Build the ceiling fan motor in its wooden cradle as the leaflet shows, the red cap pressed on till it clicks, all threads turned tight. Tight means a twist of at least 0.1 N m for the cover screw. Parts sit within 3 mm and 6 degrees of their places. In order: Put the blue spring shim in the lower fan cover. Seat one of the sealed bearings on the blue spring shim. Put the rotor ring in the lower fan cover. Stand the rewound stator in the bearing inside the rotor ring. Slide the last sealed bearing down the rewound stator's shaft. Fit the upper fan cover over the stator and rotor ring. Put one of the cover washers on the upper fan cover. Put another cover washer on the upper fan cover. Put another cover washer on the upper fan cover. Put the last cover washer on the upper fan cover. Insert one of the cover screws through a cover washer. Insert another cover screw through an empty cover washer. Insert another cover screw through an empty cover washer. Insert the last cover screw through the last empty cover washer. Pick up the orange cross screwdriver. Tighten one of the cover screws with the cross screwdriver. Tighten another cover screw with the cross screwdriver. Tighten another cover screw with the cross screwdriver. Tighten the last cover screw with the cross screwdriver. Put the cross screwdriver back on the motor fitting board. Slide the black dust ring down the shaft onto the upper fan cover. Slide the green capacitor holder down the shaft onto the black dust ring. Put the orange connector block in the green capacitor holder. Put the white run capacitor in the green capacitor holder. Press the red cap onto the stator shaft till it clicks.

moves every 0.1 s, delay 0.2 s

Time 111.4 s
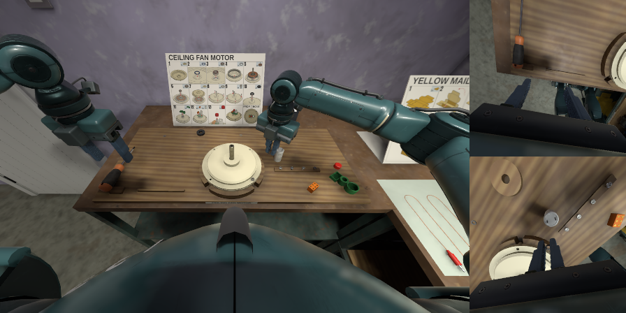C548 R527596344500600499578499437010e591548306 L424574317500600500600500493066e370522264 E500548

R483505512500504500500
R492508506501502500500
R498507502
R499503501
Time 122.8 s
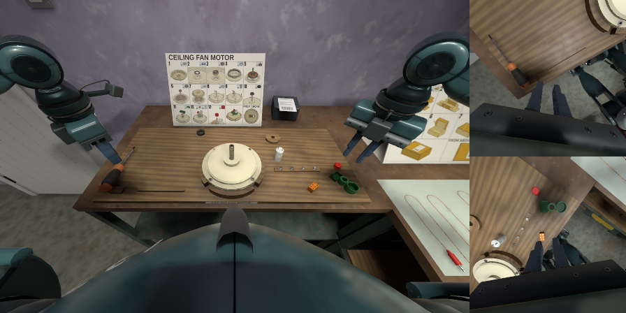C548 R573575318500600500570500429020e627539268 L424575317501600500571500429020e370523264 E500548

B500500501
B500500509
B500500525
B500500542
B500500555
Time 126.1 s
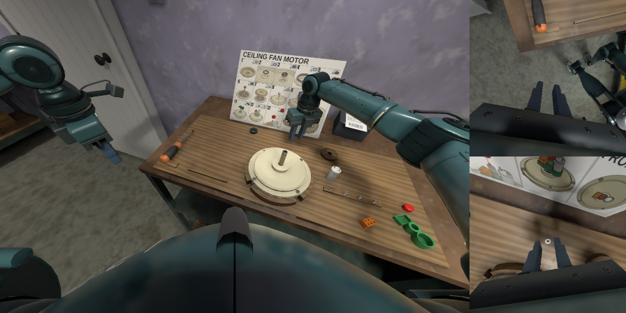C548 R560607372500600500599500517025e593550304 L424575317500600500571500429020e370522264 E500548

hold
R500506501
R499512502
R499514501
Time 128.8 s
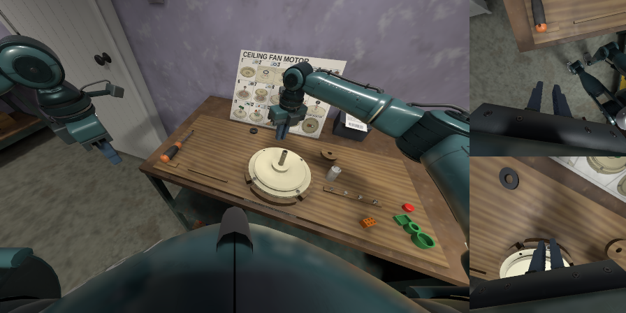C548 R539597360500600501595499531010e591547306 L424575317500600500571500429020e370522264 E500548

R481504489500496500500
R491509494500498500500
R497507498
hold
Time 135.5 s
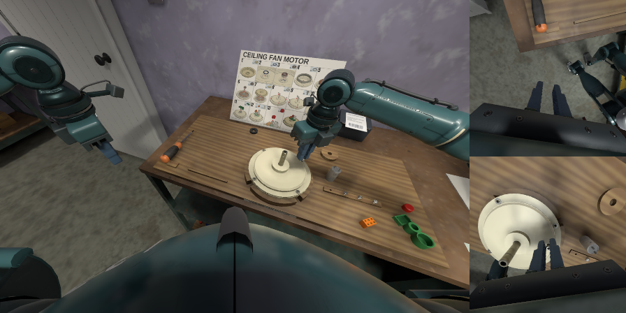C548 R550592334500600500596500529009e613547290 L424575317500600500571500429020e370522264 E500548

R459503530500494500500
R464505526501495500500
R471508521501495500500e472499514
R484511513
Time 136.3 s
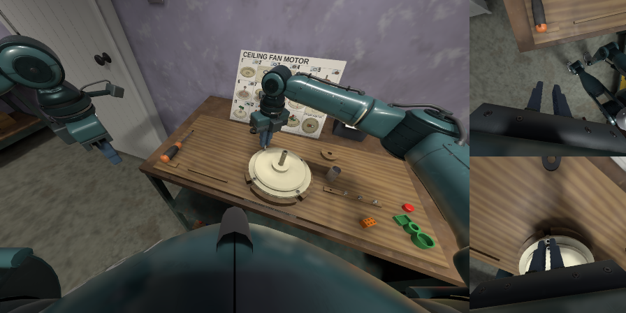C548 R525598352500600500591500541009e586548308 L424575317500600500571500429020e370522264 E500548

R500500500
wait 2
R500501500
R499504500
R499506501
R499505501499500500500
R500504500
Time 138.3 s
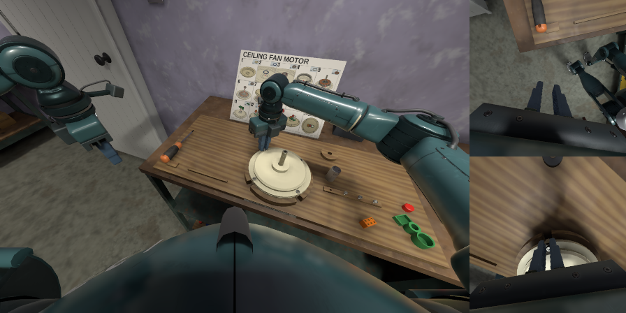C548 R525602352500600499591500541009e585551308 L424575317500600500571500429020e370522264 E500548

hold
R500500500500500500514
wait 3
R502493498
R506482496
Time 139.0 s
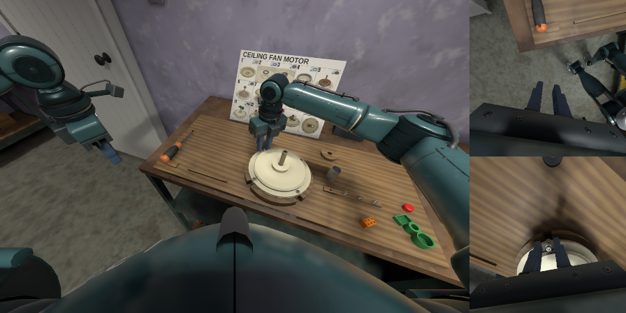C548 R525602352500600499591500541023e585551308 L424575317500600500571500429020e370522264 E500548

R518477489
R533482480
R543489474
R545493472500499500500
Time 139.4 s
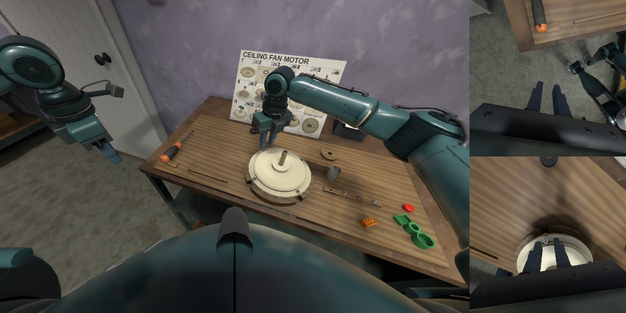C548 R528596350500600499591500541023e589548306 L424575317500600500571500429020e370522264 E500548

R546497471
R546500471500500500500e540495464
R547501471
R546501471
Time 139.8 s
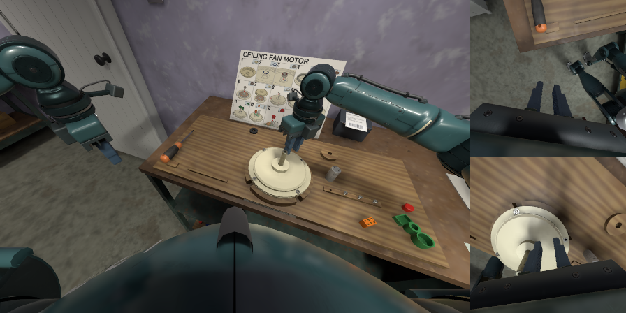C548 R547592338500600500591500542023e608548294 L424575317500600500571500429020e370522264 E500548

R546502471
R546502471
R546503471
R545506472
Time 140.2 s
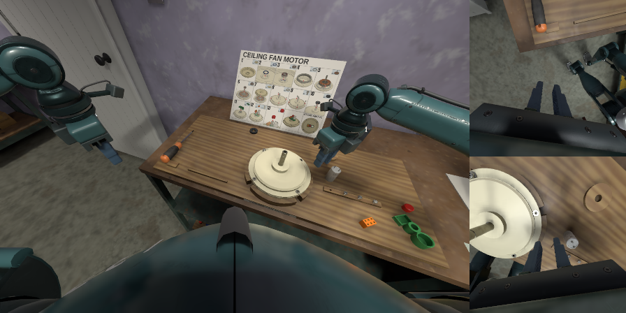C548 R567593326499600500591501541023e623545275 L424575317500600500571500429020e370522264 E500548

R545510472500500499500
R545513473
R542514474
R536514477
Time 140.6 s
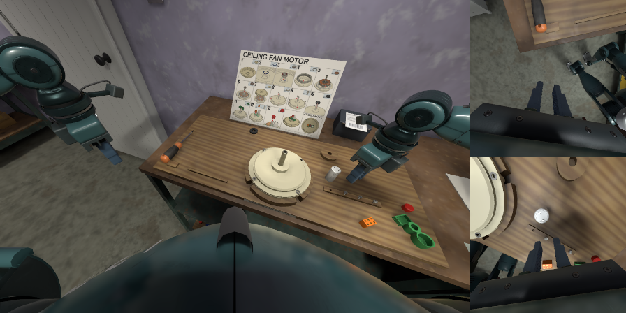C548 R587596313499600500591501541023e632541253 L424575317500600500571500429020e370522264 E500548

R526513484
R515513491
R506511497
hold
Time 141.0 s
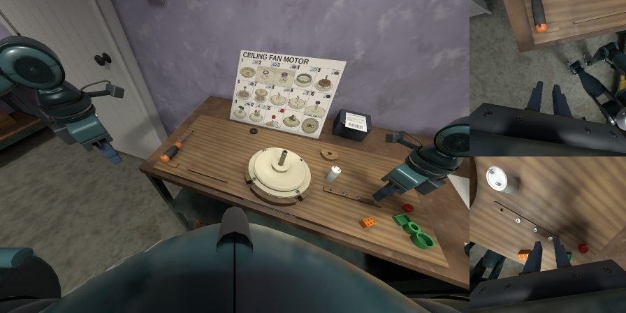C548 R602602304499600500591500541023e634535236 L424575317500600500571500429020e370522264 E500548

R500501500
hold
hold
hold
R499507500
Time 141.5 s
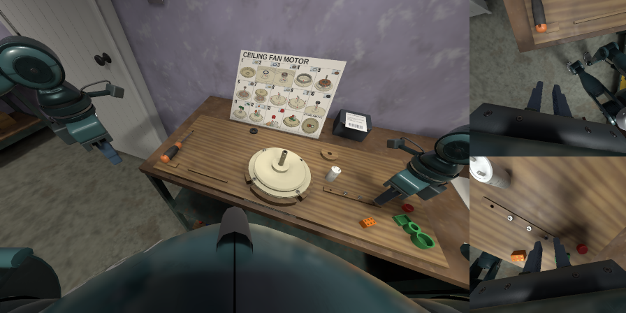C548 R604604303500600500591500541023e634535235 L424575317500600500571500429020e370522264 E500548

R498513500
R499514500
R500510500
R500505500
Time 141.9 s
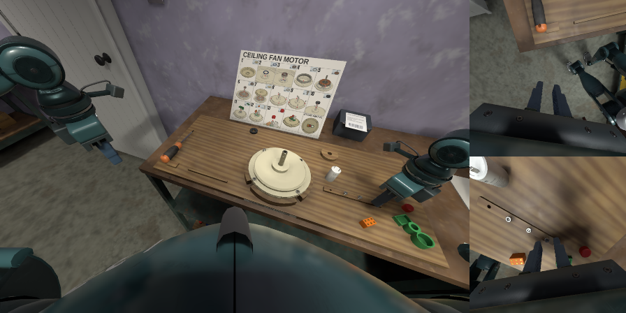C548 R603608303500600500591500541023e634535236 L424575317500600500571500429020e370522264 E500548

hold
hold
R500500500500500500476
hold
hold
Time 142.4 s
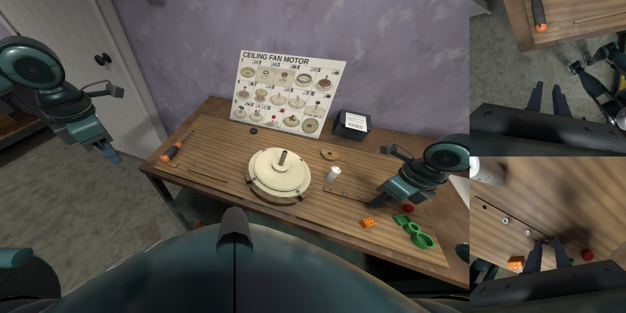C548 R603610303500600500591500541023e634536237 L424575317500600500571500429020e370522264 E500548

hold
hold
hold
hold
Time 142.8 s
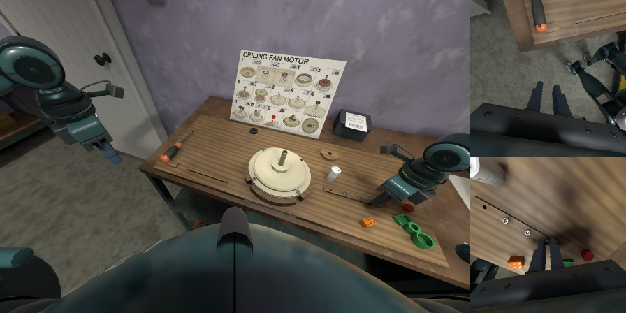C548 R603610303500600500591500541010e634536237 L424575317500600500571500429020e370522264 E500548

hold
R499488500
R495477500
R481475501
R465480503
R455486504
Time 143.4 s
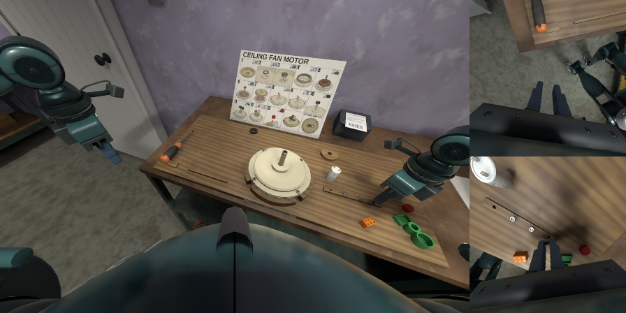C548 R601604303500600500591500541010e634535236 L424575317500600500571500429020e370522264 E500548

R452490504
R451492505500499500500
R451494505e491512544
R451494505e488508546
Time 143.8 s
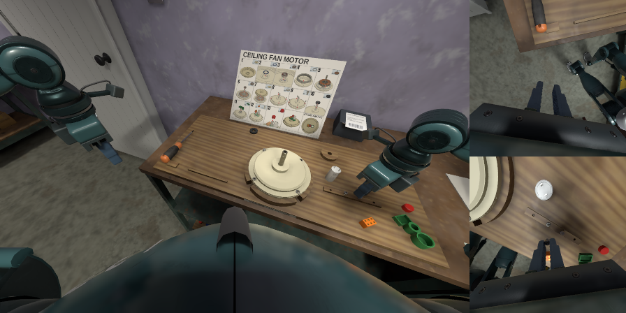C548 R582598304500600500591500541010e633540247 L424575317500600500571500429020e370522264 E500548

R451493504e484509547
R451494504
R453497504
R461501504
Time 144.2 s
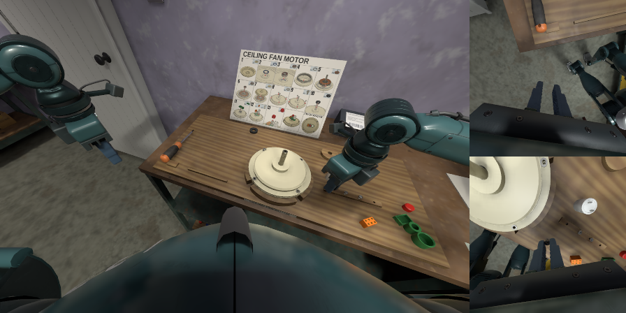C548 R561594306500600500591500542010e628544267 L424575317500600500571500429020e370522264 E500548

R471506503
R484510501
R495512500
R500508500
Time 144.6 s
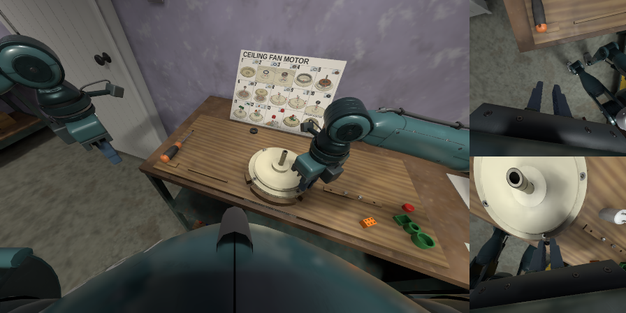C548 R546596308501600500591499542010e617548284 L424575317500600500571500429020e370522264 E500548

hold
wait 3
R500501500
R500503499
R500505499
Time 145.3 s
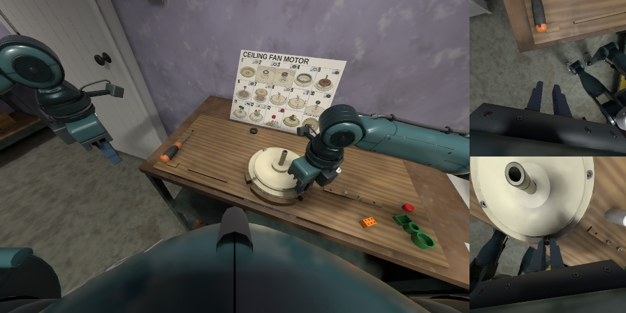C548 R545598308500600500591500542010e617550284 L424575317500600500571500429020e370522264 E500548

R500504499
R499503500
R498502500
R498503500
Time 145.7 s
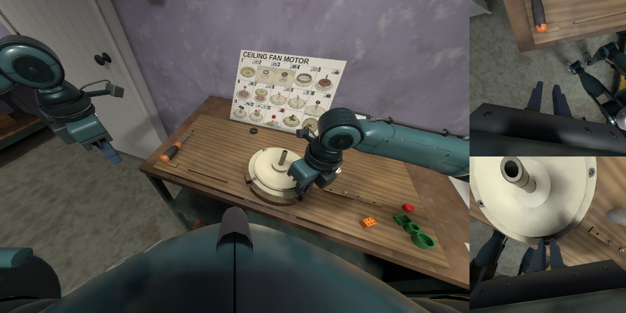C548 R545600307500600500591500542010e617551284 L424575317500600500571500429020e370522264 E500548

R499505500
R500506500
R500505500
R500500500
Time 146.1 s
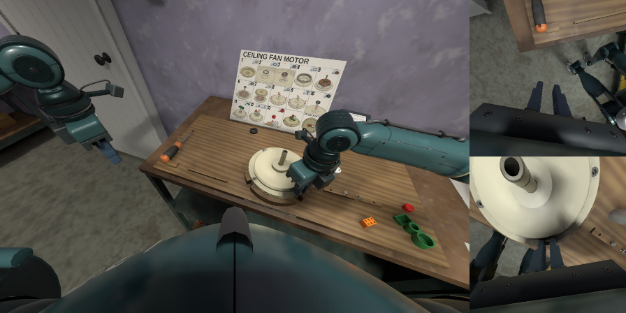C548 R545601307500600500591500542010e616552284 L424575317500600500571500429020e370522264 E500548

hold
hold
hold
hold
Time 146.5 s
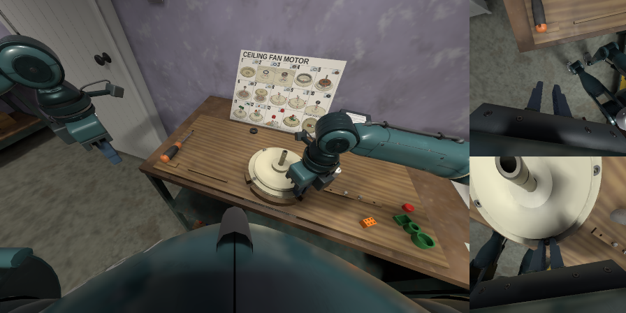C548 R545602307500600500591500542010e616552284 L424575317500600500571500429020e370522264 E500548

hold
R500500500500500500514
hold
hold
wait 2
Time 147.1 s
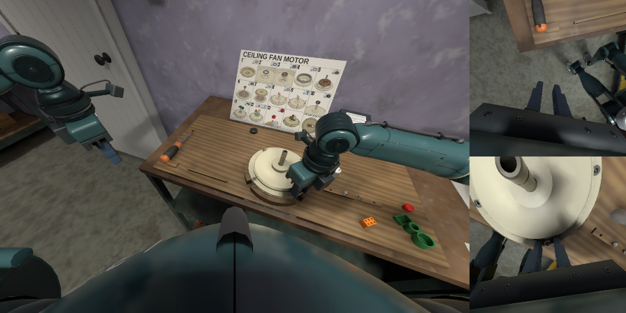C548 R545602307500600500591500542023e616552284 L424575317500600500571500429020e370522264 E500548

R505492500501502500500
R511481500501505501500
R526483501500512501500
R544493502499520500500
R554502502500525500500
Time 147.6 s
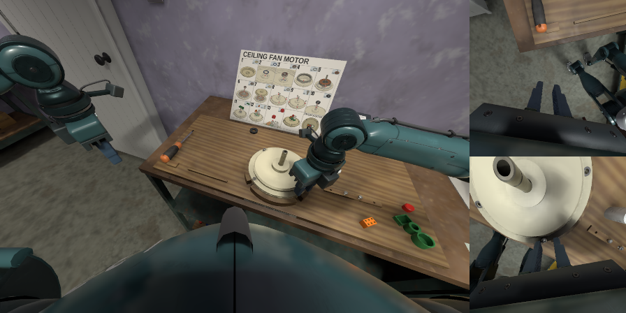C548 R547598307500600501592500539024e618550282 L424575317500600500571500429020e370522264 E500548

R556505501500526500500
R555507501500526500500
R554508502500525500500
R551508502500523500500
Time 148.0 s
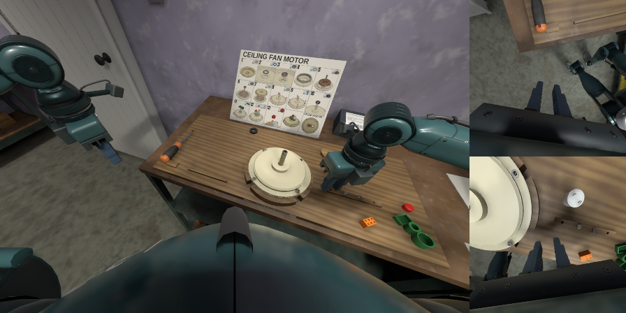C548 R568597308499600501600501506024e629545263 L424575317500600500571500429020e370522264 E500548

R544507501500520500500
R530509501500514499500
R516512501500508499500
R506509501
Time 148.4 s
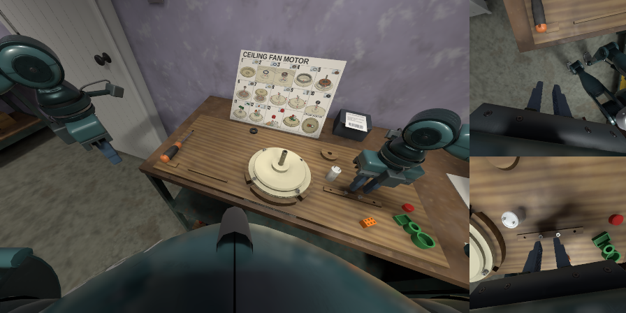C548 R589601309499600500596501472024e633540247 L424575317500600500571500429020e370522264 E500548

R502504500
R500501500500500500500
hold
hold
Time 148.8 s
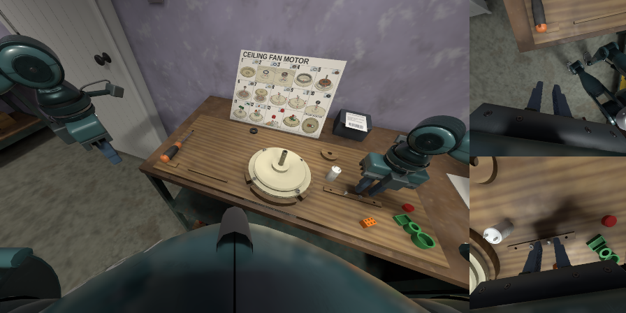C548 R594604309500600500594500465024e633540245 L424575317500600500571500429020e370522264 E500548

R500506500
R500512499
R500513499
R500510500
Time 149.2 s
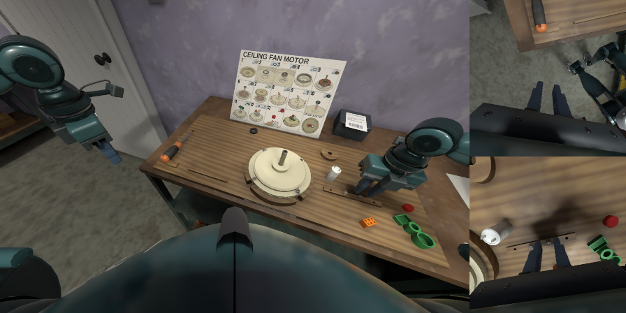C548 R594606309499600500594501465024e633540245 L424575317500600500571500429020e370522264 E500548

R500505500
hold
hold
R500500500500500499476
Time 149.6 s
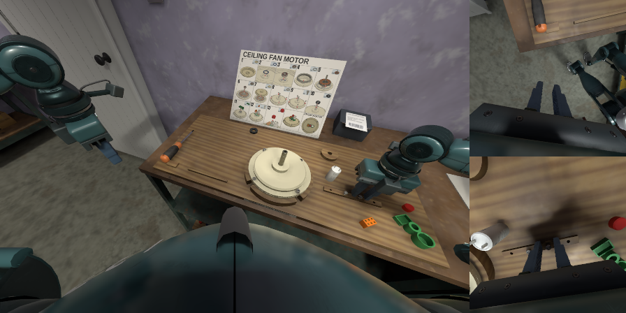C548 R594609309499600500594501465024e633540246 L424575317500600500571500429020e370522264 E500548

hold
hold
hold
hold
hold
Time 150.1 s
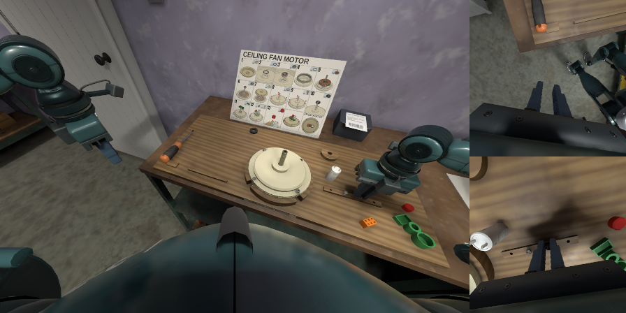C548 R594609309500600500594500465010e633540246 L424575317500600500571500429020e370522264 E500548

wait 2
R499487501500501500500
R497474503500502501500
R488467510500507501500
R478467518499513500500
